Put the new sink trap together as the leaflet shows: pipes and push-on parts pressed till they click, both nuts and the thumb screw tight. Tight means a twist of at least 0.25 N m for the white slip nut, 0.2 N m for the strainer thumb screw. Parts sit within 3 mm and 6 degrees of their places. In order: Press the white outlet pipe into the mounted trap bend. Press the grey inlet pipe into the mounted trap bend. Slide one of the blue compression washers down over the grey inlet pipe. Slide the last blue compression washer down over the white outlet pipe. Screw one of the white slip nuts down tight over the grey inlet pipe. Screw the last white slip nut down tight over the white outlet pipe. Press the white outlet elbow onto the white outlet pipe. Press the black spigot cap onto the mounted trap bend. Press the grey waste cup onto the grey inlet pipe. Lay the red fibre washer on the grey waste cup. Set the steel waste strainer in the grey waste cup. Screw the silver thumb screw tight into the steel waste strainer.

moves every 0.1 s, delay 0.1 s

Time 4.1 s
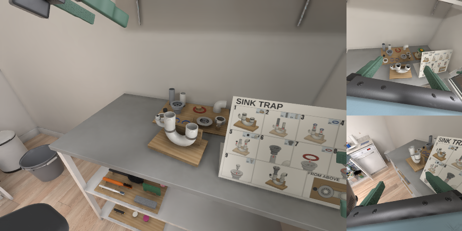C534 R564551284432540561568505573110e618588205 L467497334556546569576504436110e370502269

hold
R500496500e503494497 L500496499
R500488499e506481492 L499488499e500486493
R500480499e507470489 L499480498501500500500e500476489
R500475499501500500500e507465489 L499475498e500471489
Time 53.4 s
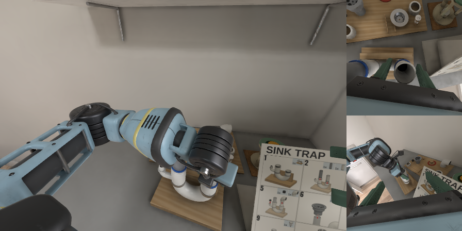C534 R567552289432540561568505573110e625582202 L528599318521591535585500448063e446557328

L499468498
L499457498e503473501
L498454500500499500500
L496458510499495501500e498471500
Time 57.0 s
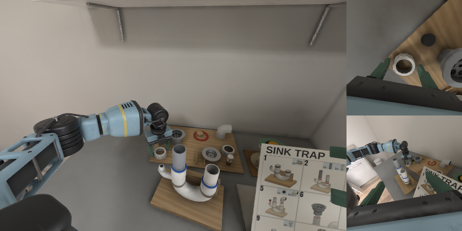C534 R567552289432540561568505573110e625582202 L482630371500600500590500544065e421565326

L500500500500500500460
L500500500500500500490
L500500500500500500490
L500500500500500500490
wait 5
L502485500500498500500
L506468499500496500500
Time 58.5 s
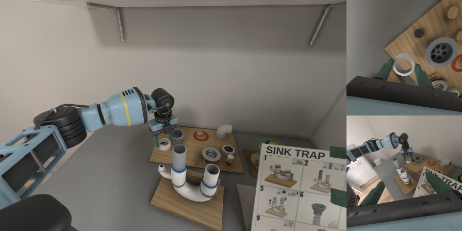C534 R567552289432540561568505573110e625582202 L489612369500600500585500553058e424559327

L530460485500492500500
L529461482500492500500
L528462479500492500500
L527463477500492500500e520480501
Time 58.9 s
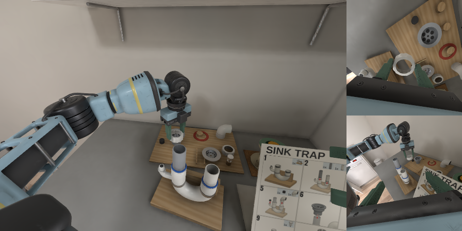C534 R567552289432540561568505573110e625582202 L502594362500600500578500563058e433552329

L525463473500492500500e518478500
L522464469500492500500e514473499
L517466465500492500500e508464497
L512469463500492500500e504467496
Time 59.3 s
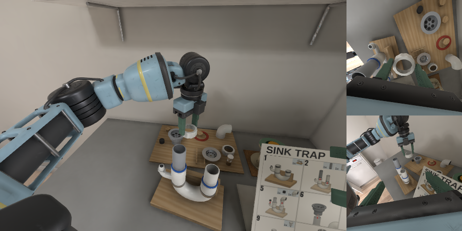C534 R567552289432540561568505573110e625582202 L513578350500600500569500572058e441542329

L506472460500492500500e498470495
L499480460499492500500e495477497
L492489466499492500500e488484496
L488500475499492500500e484488497
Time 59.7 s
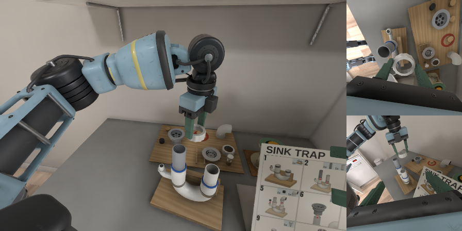C534 R567552289432540561568505573110e625582202 L515567333500600501560499580058e440529327

L491504487e489492498
Le495497499
L500500501
hold
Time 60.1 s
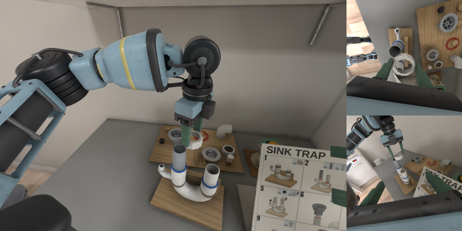C534 R567552289432540561568505573110e625582202 L512568327500600500556500583058e436525326

hold
hold
L490501496
L480501492
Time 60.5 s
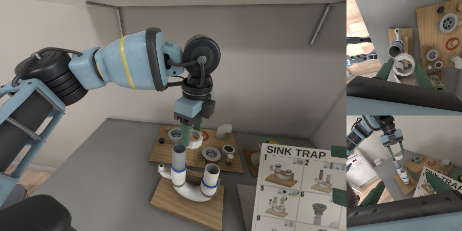C534 R567551289432540561568505573110e625582202 L511567327500600500556500583058e436525326

L478501491
L483502492
L491509495
L497516499
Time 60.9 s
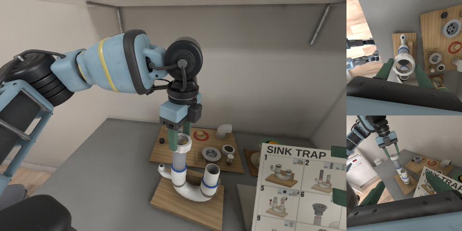C534 R567551289432540561568505573110e625582202 L503568324500600500556500583058e428526326

L500518500
L500516500
L500514500
L500512500
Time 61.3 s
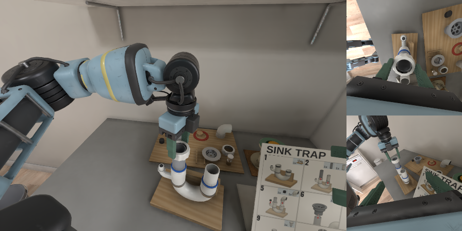C534 R567552289432540561568505573110e625582202 L503576324500600500556500583058e427529326

L500507500
hold
L500500500
hold
L500502500
L500510500
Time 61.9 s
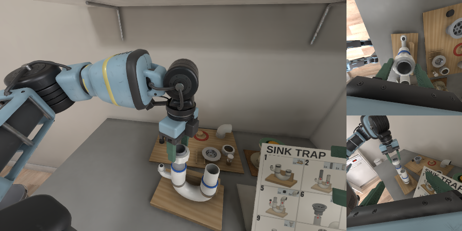C534 R567552289432540561568505573110e625582202 L503578324500600500556500583058e427531327

L500520500
L500525500
L500525500
L500519500
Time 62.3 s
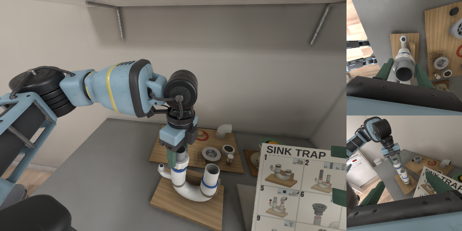C534 R567552289432540561568505573110e625582202 L503586324500600500556500583058e427534327

L500514500
L500507500
hold
hold
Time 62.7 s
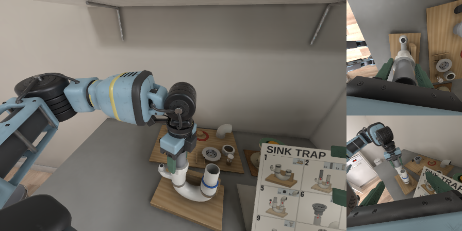C534 R567552289432540561568505573110e625582203 L503591324500600500556500583058e427537328

L500503499499523500500
L500503499499546500500e500502500
L500503499499556500500
L500503499499556501500
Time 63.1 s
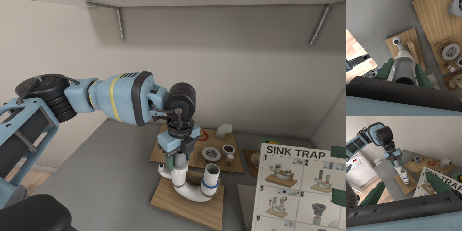C534 R567552289432540561568505573110e625582202 L503592324500600501585499552058e426538328

L499503498499556501500
L499503498499556501500e500502500
L499503498499556501500
L498503499499557501500
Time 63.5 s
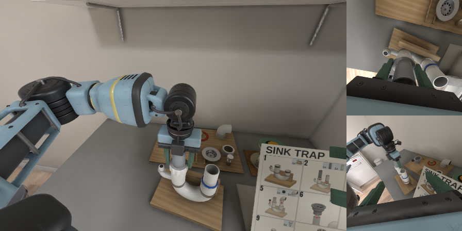C534 R567553289432540561568505573110e625583202 L504593325501600501596499472058e426540328

L498502499499557502500
L498502499499556502500
L498502500500556501500e500500500
L498502500500556501500
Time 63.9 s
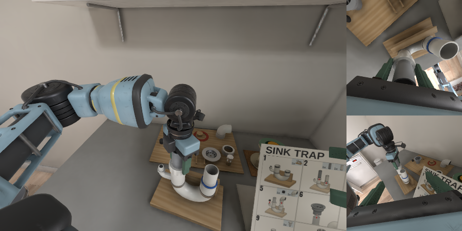C534 R567553289432540561568505573110e625582202 L504593324501600500544500410058e426542328

L498502501500556501500
L498502501500556501500
L498502501500556501500
L499502501500557501500
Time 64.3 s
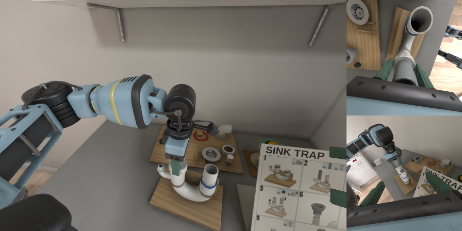C534 R567553289432540561568505573110e625582202 L503593324501600500463500407058e426542328

L499502501500556501500e501499500
L499501502500556501500
L500501502500556501500
L500501501500556501500
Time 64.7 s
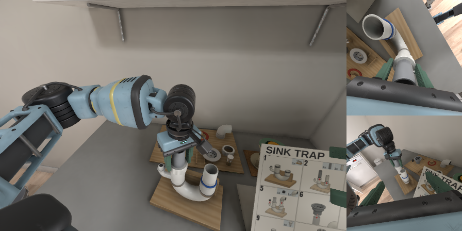C534 R567553289432540561568505573110e625582202 L503593324501600500406501465058e426543328

L500501500500556501500
L500501500500556501500
L501501500500557501500e503500501
L501501500500556501500
